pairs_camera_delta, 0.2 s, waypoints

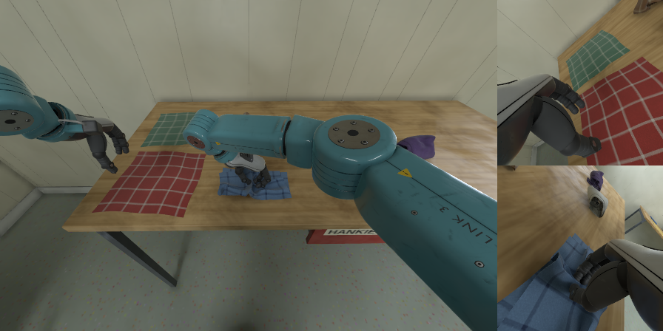R 7 51 536, 0 71 71, 100 0 0, 7, tips 17 42 119, 21 60 122, 5 67 123. L -321 -18 438, 1 71 70, 18 69 -70, 54, tips 15 -12 124, 21 -81 125, 4 -81 126. Base. Head 0 45. Camera 1227, 0 -71 -71

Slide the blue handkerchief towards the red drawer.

R: position x=-3 y=+1 z=+1 rotation rx=+0.0 ry=-0.2 rz=+0.1 grip=-7 thumb thumb_x=+1 thumb_y=+7 thumb_z=-2 index index_x=+0 index_y=-6 index_z=-1 middle middle_x=+0 middle_y=-6 middle_z=-1 | L: position x=+0 y=+0 z=+0 grip=-1 thumb thumb_x=+0 thumb_y=+0 thumb_z=+0 index index_x=+0 index_y=+0 index_z=+0 middle middle_x=+0 middle_y=+0 middle_z=-1 | base forward=+0 left=+0 turn_left=+0.0
